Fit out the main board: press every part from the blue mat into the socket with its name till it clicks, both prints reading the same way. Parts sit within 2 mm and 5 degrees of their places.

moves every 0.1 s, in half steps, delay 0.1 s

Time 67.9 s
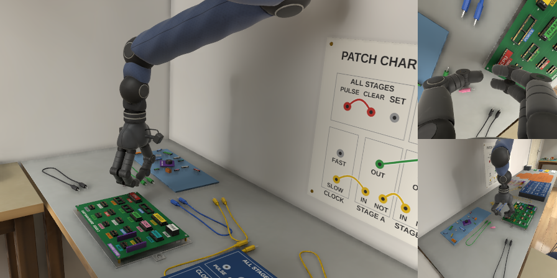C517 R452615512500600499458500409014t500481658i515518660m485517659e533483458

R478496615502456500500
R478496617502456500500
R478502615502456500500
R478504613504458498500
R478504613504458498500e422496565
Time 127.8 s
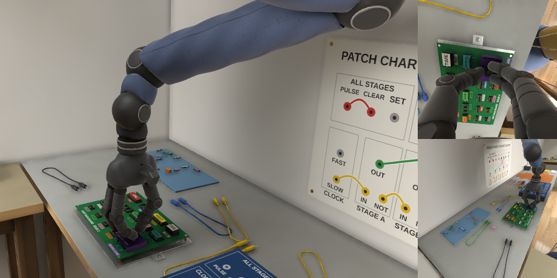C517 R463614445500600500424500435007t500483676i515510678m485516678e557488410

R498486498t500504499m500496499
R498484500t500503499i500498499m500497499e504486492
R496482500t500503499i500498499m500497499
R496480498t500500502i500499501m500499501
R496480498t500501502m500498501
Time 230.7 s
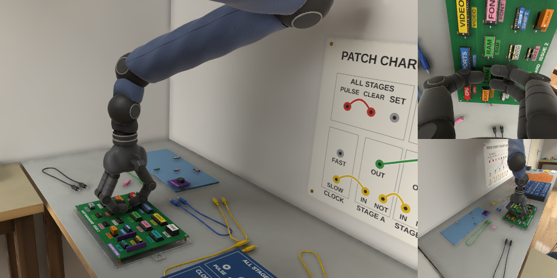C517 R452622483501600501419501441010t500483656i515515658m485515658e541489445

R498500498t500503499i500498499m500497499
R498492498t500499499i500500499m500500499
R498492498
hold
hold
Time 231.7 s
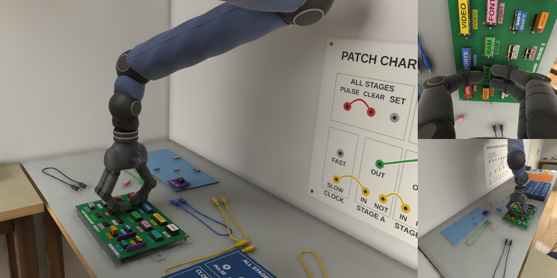C517 R452620483500600500419500442012t500482657i515516659m485516659e542487445

R503478540500532500500t500500501
R508478572500558500500
R513480600500578500500e485488528
R516482617500590500500
R516488623500594500500
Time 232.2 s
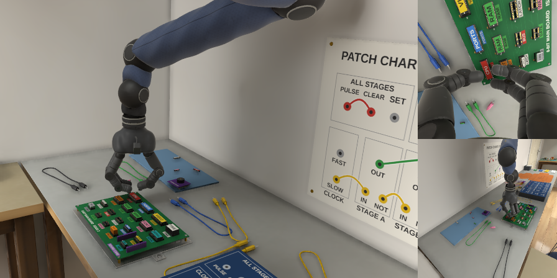C517 R455615501500600500401500486013t500481658i515517660m485517660e539485449

R516494623502598498500
R514500623502596498500e462516547
R516506623502596498500e458518549
R516510623502596498500e454526548
R516518617502594498500e450532548
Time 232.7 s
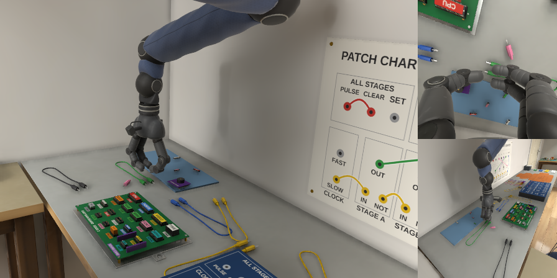C517 R459615535500600499428500570013t500481658i515517660m485517660e530488462

R514522609502586498500e446536548
R511524582502566498500e455534536
R506520554504544498500e467528525
R501512522504522498500
R500502504
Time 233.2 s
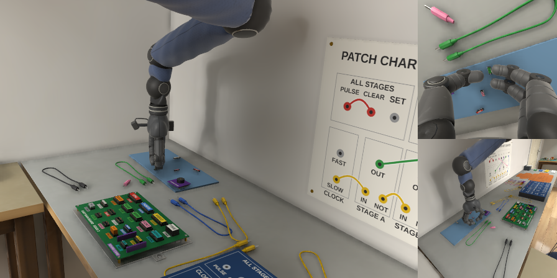C517 R462621558500600499483501598013t500482658i515517660m485517660e517495473

hold
R498498498
hold
hold
hold
R498498500
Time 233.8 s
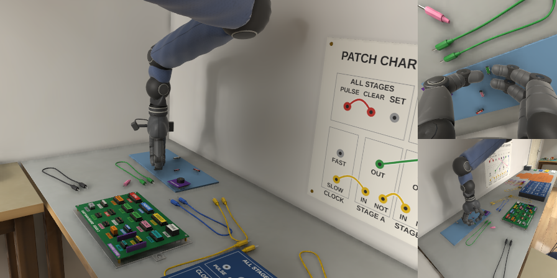C517 R462622558500600500483500599013t500482658i515517660m485517660e517496473

hold
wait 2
R498500498
R498504498
R498510498
R498510498
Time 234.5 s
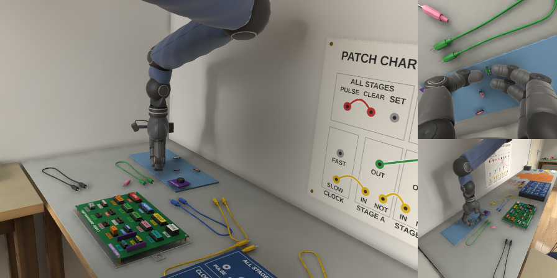C517 R463623558500600500483500599013t500482658i515517660m485517660e517497473

R496506498
hold
hold
Rt500504500i500496500m500496500
Rt500505500m500495500
Rt500505500i500495500
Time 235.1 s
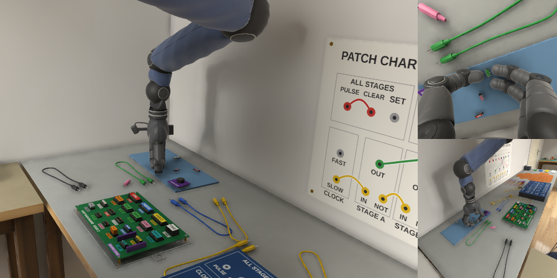C517 R462624558500600500483500599012t500482659i515517660m485516660e516498473

Rt500504500i500495500m500495500
Rt500503500i500495500m500495500
Rt500503500i500495500m500495500
Rt500500499i500499500m500501500
Rt500502498i500498498m500500499
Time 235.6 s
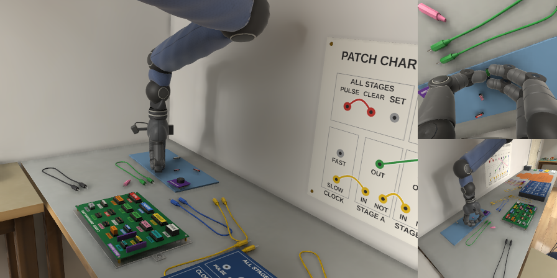C517 R462624558500600500483500599000t500487659i515511661m485509660e516498473

Rt500503497
Rm500499499
Ri500496498m500498499
R498496500t500503499
R498486500
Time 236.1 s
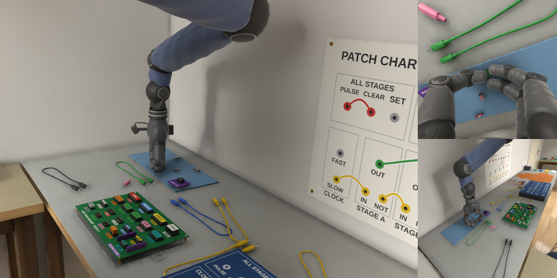C517 R462624558500600500483500599000t500488658i515512660m485509659e516498473

R498476496500498500500
R493472480500488500500
R485472459500476500500
R476472427500458500500e531480475
R467474403498442500500e537478467
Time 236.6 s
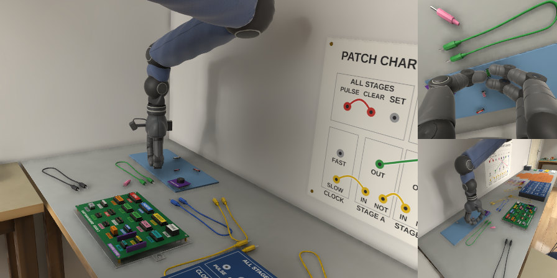C517 R461620554500600501474499597000t500488658i515512660m485508658e520495471

R464478387498434500500e539478463
R460482381498430500500e537482463
R460484379498428500500e533486465
R460490381498428500500e529492467
R460494379498428500500e523496471
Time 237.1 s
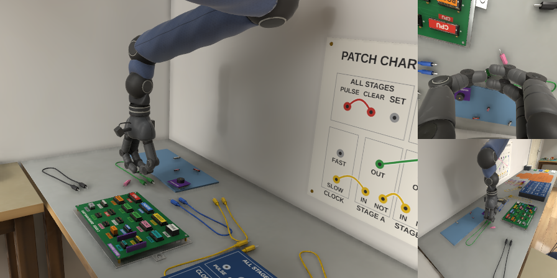C517 R452614525501600501424500565000t500488658i515512660m485508658e530489461

R458498378496430500500e521500475
R458502378496430500500e515504480
R460506381498428500500e513510480
R462512385498430500500e509516484
R464516393498436500500e504520488
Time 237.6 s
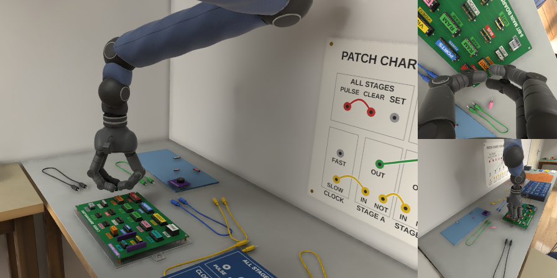C517 R442615493501600501400501504000t500488658i515512660m485508658e535489455

R471518417498452500500e502520492
R480516445498468500500
R489510474498484500500
hold
hold
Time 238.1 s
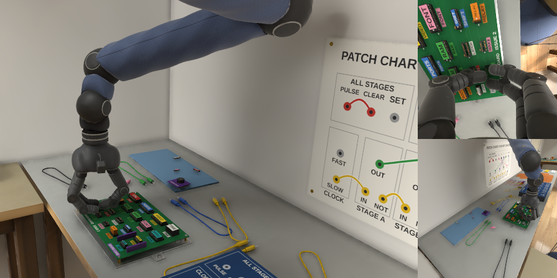C517 R436619474500600501407501465000t500488658i515512660m485508658e534494455

hold
R498500498
R498504498
R498506498
R498506498
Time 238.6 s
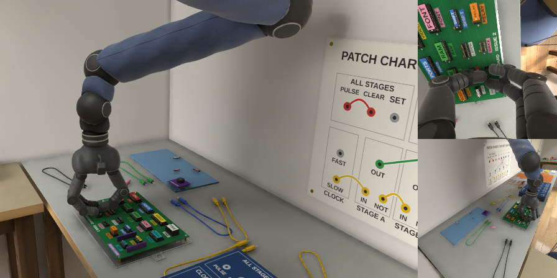C517 R436620474500600500406500465000t500488658i515512660m485508658e534494454

hold
R498500500t500502499
Rt500501500i500499500
Rt500499500i500501500m500501500
Rt500498500i500503500m500503500
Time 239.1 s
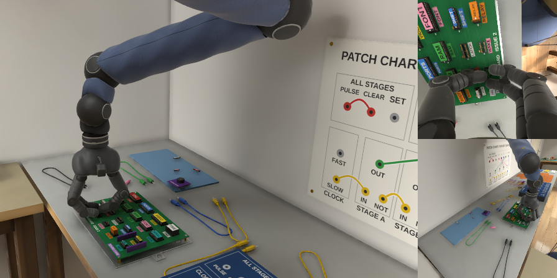C517 R436621474500600500406500465000t500488659i515512660m485508658e534495454

Rt500496500i500504500m500504500
Rt500495500i500505500m500507500
Rt500496500i500503500m500506501
Rm500505501
Rm500503501
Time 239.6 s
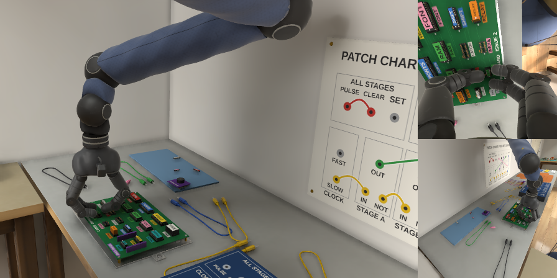C517 R436621474500600500406500465010t500483659i515516660m485514659e534495454

hold
R498496498m500501501
R498488498
R498482498
R498486498
hold
